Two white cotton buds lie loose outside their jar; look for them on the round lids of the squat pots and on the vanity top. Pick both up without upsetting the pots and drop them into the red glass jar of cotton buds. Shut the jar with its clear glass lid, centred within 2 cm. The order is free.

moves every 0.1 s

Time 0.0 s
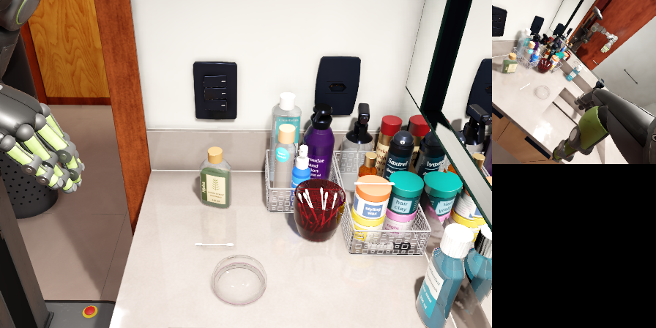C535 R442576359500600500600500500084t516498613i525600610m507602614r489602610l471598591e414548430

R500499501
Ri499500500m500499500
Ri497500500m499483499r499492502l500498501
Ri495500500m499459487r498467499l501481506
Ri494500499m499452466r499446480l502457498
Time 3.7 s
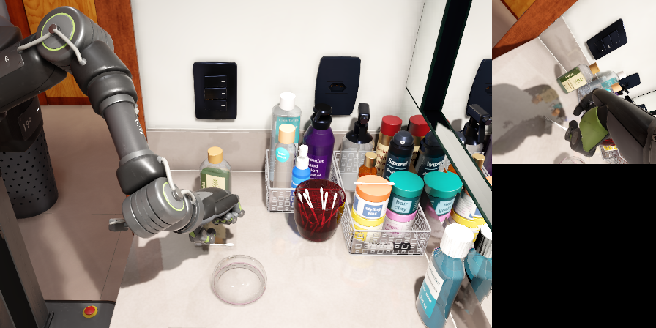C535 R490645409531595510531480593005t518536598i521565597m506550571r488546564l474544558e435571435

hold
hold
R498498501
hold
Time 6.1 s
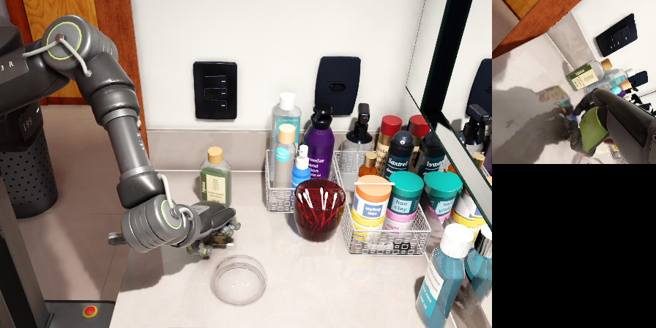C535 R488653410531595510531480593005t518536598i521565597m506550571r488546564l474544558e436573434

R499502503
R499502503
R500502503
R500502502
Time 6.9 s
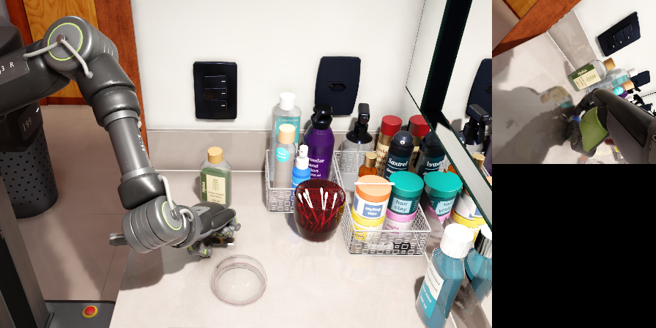C535 R488654411531595510531480593004t518537597i521565597m506550571r488546564l474544558e436574435

Rt501499500
hold
Rt500499500
hold
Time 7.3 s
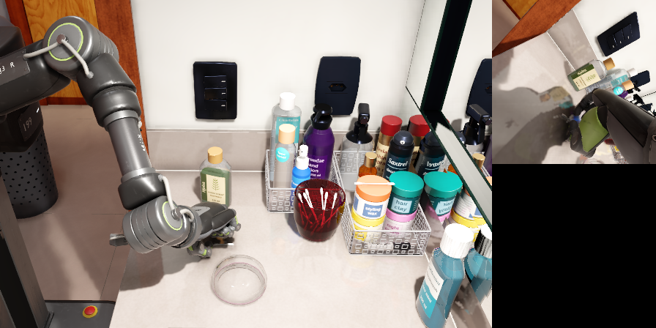C535 R489654411531595510531480593005t519536597i521565597m506550571r488546564l474544558e436574435

hold
R499499503
R499499504
R499499505
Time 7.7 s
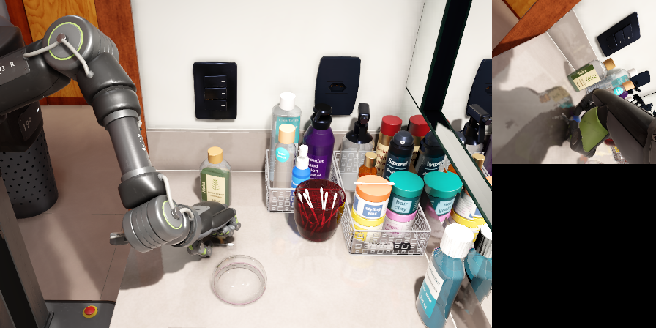C535 R488654411531595510531480593005t518536597i521565597m506550571r488546564l474544558e436574435

R499499504
hold
hold
hold
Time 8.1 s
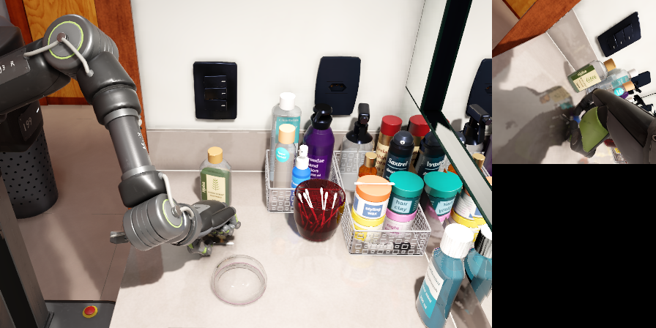C535 R488654412531595510531480593005t518536597i521565597m506550571r488546564l474544558e436574436

Ri501497501
hold
Ri501497501
Ri501497501
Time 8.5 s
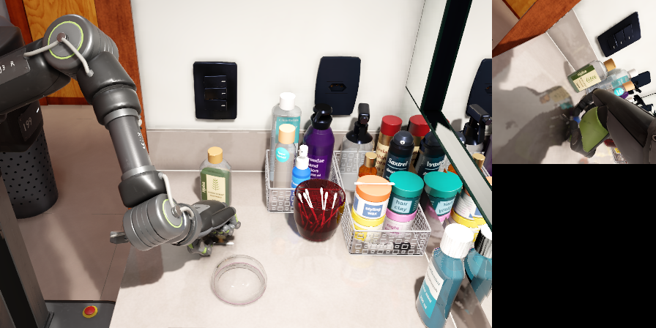C535 R488654412531595510531480593004t518536597i522562598m506550571r488546564l474544558e436574436

Ri501497501
Ri501497500
Ri501496500
hold
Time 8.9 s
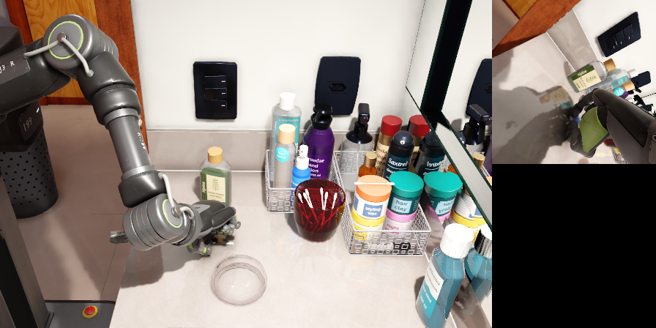C535 R488654412531595510531480593002t518536597i524558599m506550571r488546564l474544558e436574436

Ri501496500
Ri500496500
hold
Ri500496500
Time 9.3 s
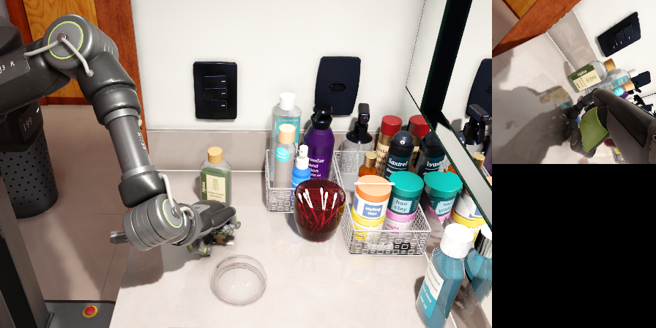C535 R488654412531595510531480593000t518536597i524554599m506550571r488546564l474544558e436574436

Ri500496500
Ri500499500
Ri500499500
Ri500499500
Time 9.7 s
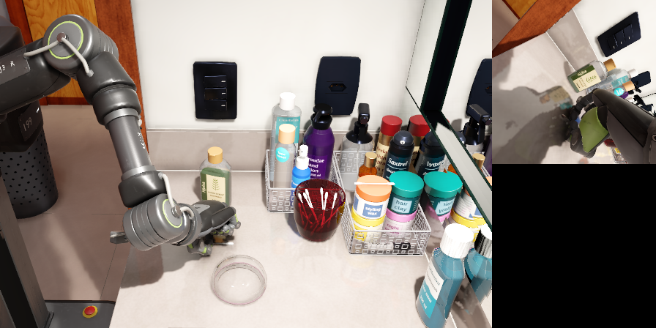C535 R488654412531595510531480593000t518536597i524552599m506550571r488546564l474544558e436574436

hold
hold
hold
Ri500499500
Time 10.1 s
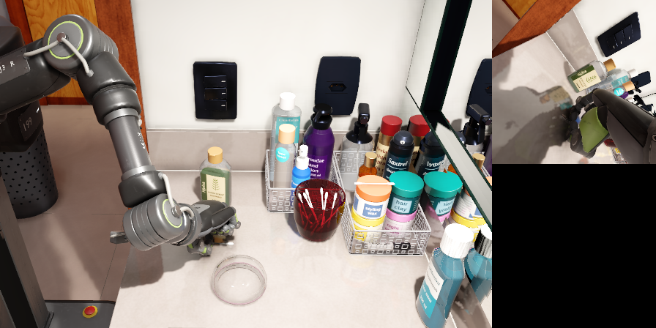C535 R488654412531595510531480593000t518536597i524551599m506550571r488546564l474544558e436574436

hold
hold
hold
Rt500501500
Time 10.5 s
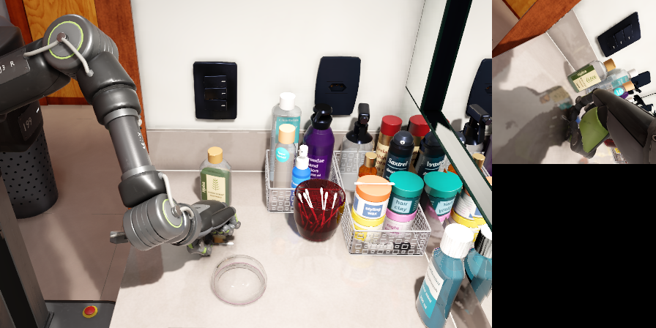C535 R488654412531595510531480593000t518535597i524550599m506550571r488546564l474544558e436574436

hold
hold
hold
hold
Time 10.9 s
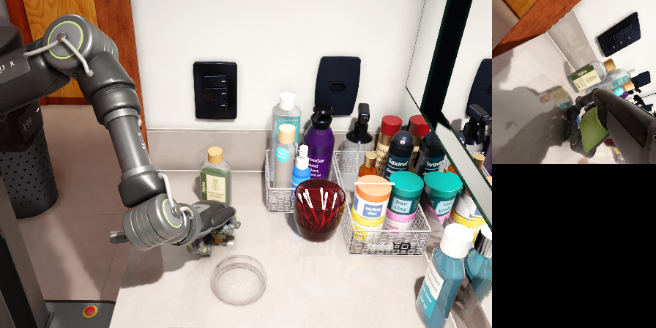C535 R488654412531595510531480593000t518536598i524550600m506550571r488546564l474544558e436574436

R500498501
hold
R500497501
R499496502
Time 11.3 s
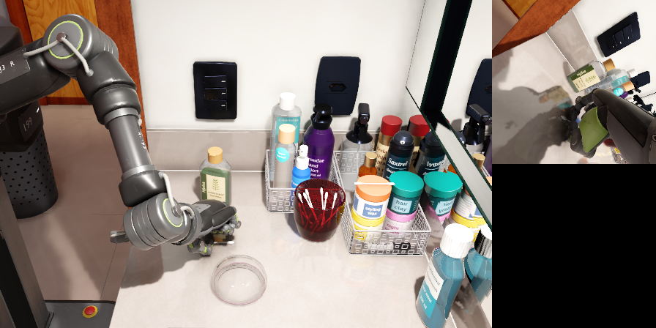C535 R489654412531595510531480593000t518536598i524550600m506550571r488546564l474544558e436574436

R499494502
R499493501
R499492500
R499491500
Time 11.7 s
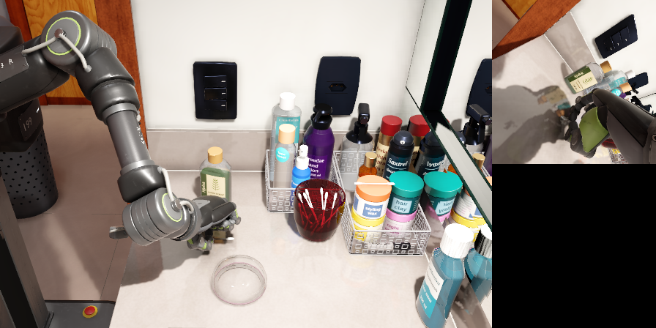C535 R489651412531595510531480593000t518536598i524550600m506550571r488546564l474544558e436572436

R499489501
R499489502
R499489502
R499493501
